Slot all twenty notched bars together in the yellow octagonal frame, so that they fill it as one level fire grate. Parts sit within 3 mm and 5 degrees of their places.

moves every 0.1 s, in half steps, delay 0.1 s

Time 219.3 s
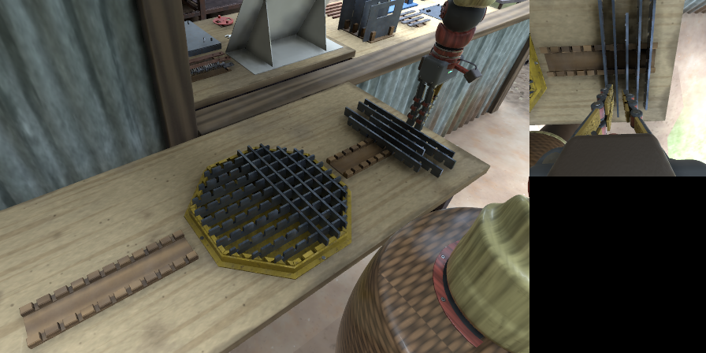C544 R607635443500600500581500559018e595482379

hold
hold
R489508511
R477520528
R465538547
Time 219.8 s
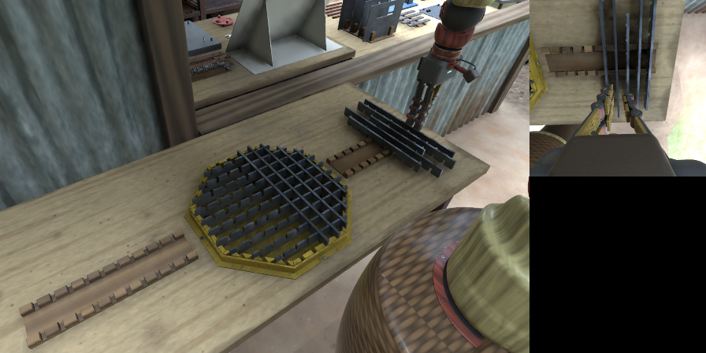C544 R605636445500600500581500559018e594485382

R458550557500500500500
R463564548
R475568534
R487556513
R496538501
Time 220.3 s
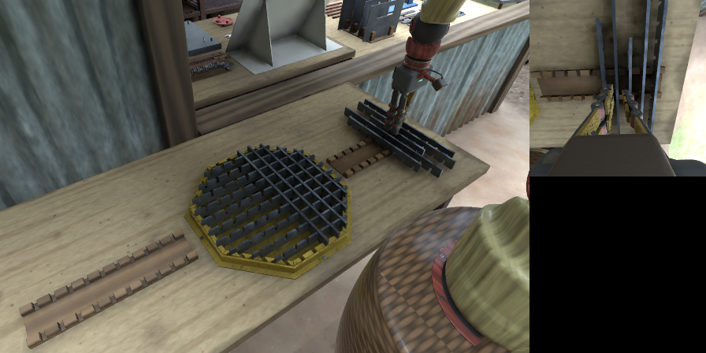C544 R597652457500600499581501559018e590500393

R501518496
hold
R499496499
R499496499500500500482
hold
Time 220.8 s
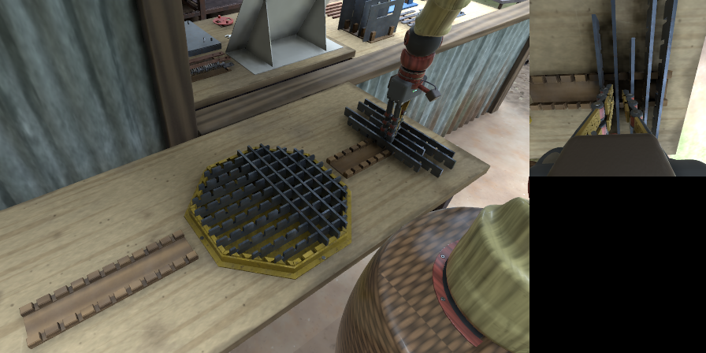C544 R597656457500600499581500559018e590502394

hold
hold
hold
hold
hold
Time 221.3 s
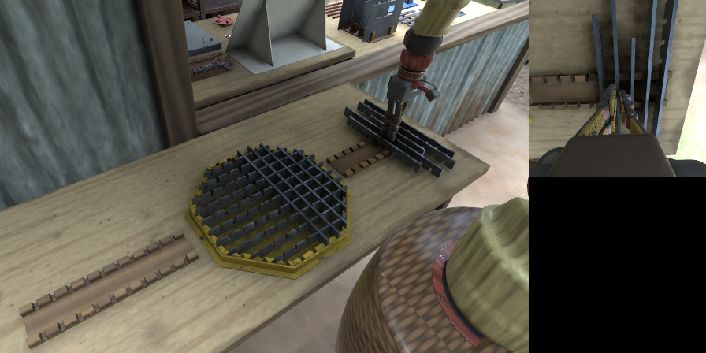C544 R597656457500600499581501559006e590502394

hold
hold
hold
R500476497
R499454496
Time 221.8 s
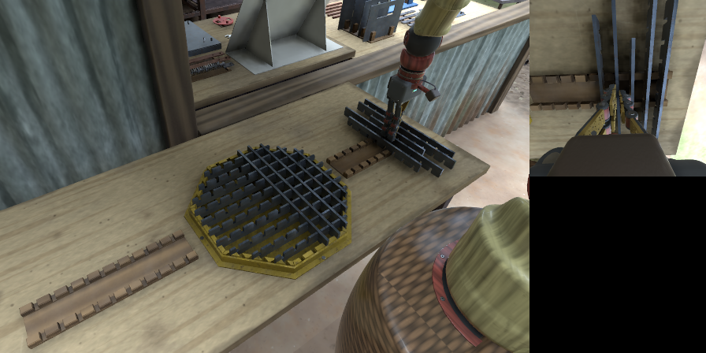C544 R597656457500600499581501559005e590502394

R493424496
R484410484
R460418469
R433440451500500500500
R415466438
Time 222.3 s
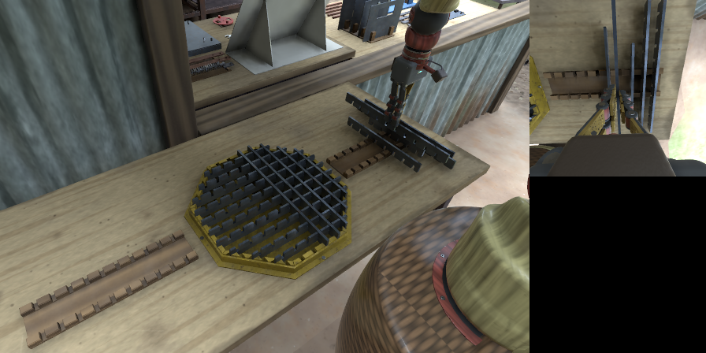C544 R592639453500600500581500558005e585487384

R411478437500500500500
R411490434
R412494435
R412494435501500501500
R411494434
